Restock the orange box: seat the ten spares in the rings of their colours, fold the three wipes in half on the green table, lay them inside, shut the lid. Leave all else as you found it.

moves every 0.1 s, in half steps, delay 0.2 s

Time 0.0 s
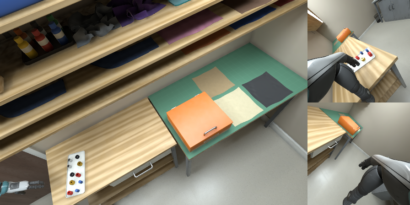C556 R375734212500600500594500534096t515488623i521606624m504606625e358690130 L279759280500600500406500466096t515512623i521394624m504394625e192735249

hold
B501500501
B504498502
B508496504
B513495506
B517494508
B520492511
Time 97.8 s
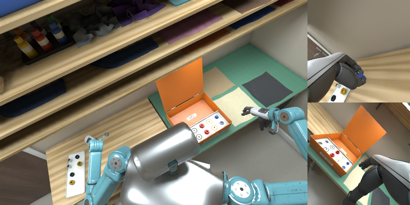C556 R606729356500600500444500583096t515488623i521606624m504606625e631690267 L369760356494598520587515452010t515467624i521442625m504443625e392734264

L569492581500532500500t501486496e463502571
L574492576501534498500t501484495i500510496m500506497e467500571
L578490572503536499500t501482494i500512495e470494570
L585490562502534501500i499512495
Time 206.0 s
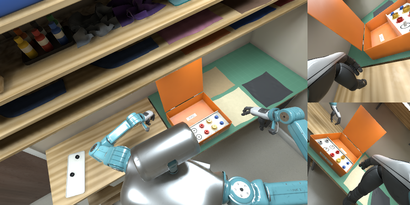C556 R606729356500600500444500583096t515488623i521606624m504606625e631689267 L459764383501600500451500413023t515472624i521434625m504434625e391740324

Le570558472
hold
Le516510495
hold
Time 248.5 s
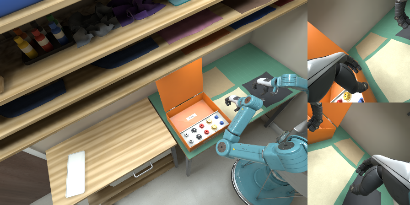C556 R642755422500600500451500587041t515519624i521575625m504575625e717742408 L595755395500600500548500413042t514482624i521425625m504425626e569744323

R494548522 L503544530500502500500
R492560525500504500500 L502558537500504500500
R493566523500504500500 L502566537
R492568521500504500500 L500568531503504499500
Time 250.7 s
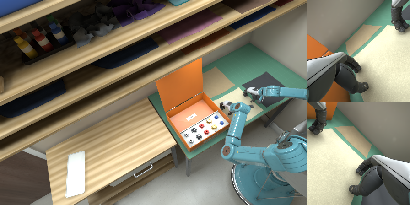C556 R639789430500600500455500589044t515517624i521576625m504576625e722749399 L594790408500600500546500411043t515482624i521424625m504424626e576750318

R500506500 L500508500
R500508500 L500508500
R500508500 L501508498
R500508500 L501508498
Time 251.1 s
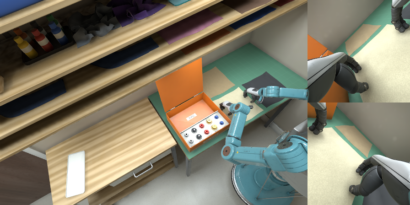C556 R639791430500600500455500589044t515517624i521576625m504576625e722749399 L594790408500600501546500411043t515482624i521424625m504424625e576750318

R500510500m500500501
R500508500
Rt501501501i500501501
Lt500501501
R501506498i500501500m500501501
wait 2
Rt501504500i500497500m500497500 Lt500497500i500502500m500503500
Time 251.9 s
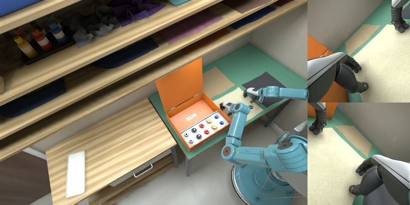C556 R638790430500600500455500589044t514517625i521576625m504576625e722749399 L594790408500600501546500411043t515482625i521424625m504424625e576750318

Rt501506500i500495500m500495500 Lt500495500i500505500m500505500
L501506498
Rt501503500i500495500m500494500 Lt500494500i500504500m500505500
Rt501502499i500495500m500494499 Lt500494500i500504500m500505500
Ri500495500m500494499 L497508501t501493499i500504500m500505500
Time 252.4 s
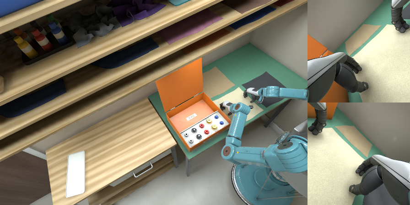C556 R638790430500600500454500589039t514518625i521572625m504573626e722749399 L594790407500600500546500411037t515480625i521429625m504427625e576751318

Ri500495500m500494500 Lt501498499i500504500m500505500
Rt501501500i500495500m500495500 L497506501i500504500m500506500
Ri500494500m500495500 Li500504500
R503508499i500494500m500495500 Li500504500m500506500
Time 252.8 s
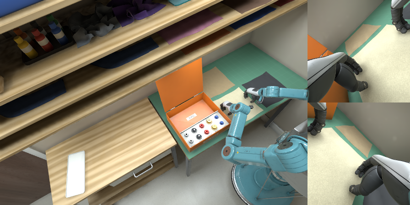C556 R638791430500600500454500589033t515518624i521567626m504567625e722749399 L594790408500600501546500411031t515479624i521433625m504432625e576750318

Ri500498499m500495500 L500508496i500504500m500500499
Rm500495500 Li500505500
Ri500499499m500495500 Li500505500
Rm500497500 L501508498i500506500
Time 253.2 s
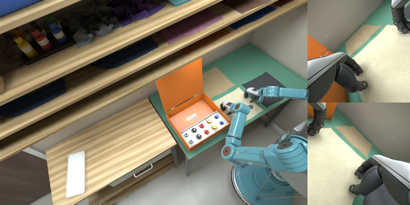C556 R638790431499600501455499589030t515518624i521565626m504562625e722749399 L594790408500600501546501411027t515478624i521438625m504434626e576751318

Rt501515498i500492498m501495498 Lt500493499i500505498m500502500
Rt502530492i499483494m501491495 L502510496t502478495i500514494m500507498
Rt504539486i499477491m501487494 Lt503466488i499522490m500512496
Rm500489496 Lt503469487i499521490m500512496
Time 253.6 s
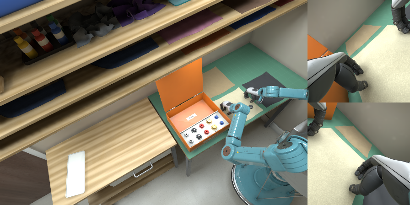C556 R638791431500600501454499589025t515521624i521562625m504560625e722749399 L594790408500600501546501411024t515476624i521440626m504434625e576751318

Rt503519492i499487495m500492498 Li499514493m501510497
Rt500490505i499506504m499504504 L500500500500500500500t504481491i499516492m501506498
Rt500492505i499505504m500502504 Lt505481491i500518492m500504499
Rt500496504i499503503m500501503 L497500501t505480491i500519492
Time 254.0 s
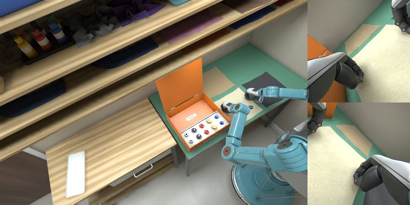C556 R639791430500600500455500589000t515543620i522550622m504548621e723749399 L594791408500600501546500411000t514457619i519450622m505447621e576751318

Rt500500502i500500502m500498502 Lt505479490i499520491m500505499
Rt500502501i500498501m500497501 Lt505478489i499521490m500505499
Rt500503501i500496500 Lt506477488i498522489m500506498
Rt500505500i500496499 Lt506476488i498522489m500506498
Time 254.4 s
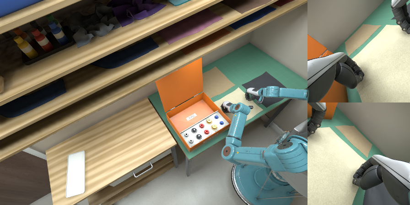C556 R638791430500600500455500589000t515539624i521552625m504549625e722749399 L594791408500600501546501411000t513456620i520451624m504449621e576751318

Rt500506500i500496499 Lt502506504i500498501m500496503
Rt500507499 Lt502503504i500501500m500499503
Rt500508499 Lt503501503m500500503
R502508501t502516494i499490496m500495497 Lt502497501i500501500m500503501
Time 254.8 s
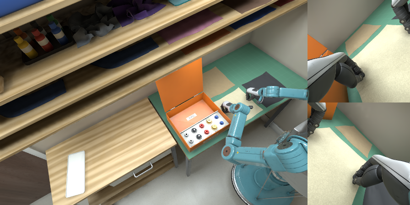C556 R638790430500600500454500589000t515540626i521550625m504547626e722749399 L594791408500600501546501411000t513460622i521453624m504448623e576751318

Rt504529486i497481491m501491494 Lt502496501m500504501
Rt505539478i496474486m502487492 Lt502494500m500505500
Lt502493499
Rt506535480 Lt503489496i499507497m501504498
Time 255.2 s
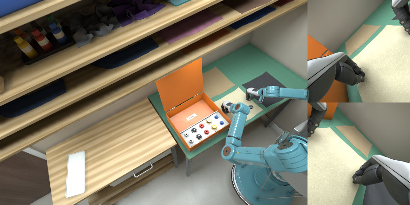C556 R638791430500600500454500589000t514543625i522549625m504545625e722749399 L594790408500600501546501411000t513460625i521451625m504450626e576750318

Lt505476489i498516492m501508495
Lt506465480i497524487m502513492
Lt507464479i497525486
Rm502490494 Lt507466481
Li497523487
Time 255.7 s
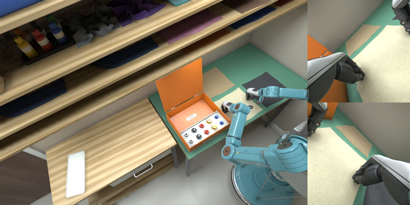C556 R638791430500600500454500589000t513546624i522548625m503545624e722749399 L594790408500600501546501411000t512453623i521452625m503452625e576751318

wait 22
R501504503
R501498503 L499500497
R501490503 L499492497
R501484503 L501486498
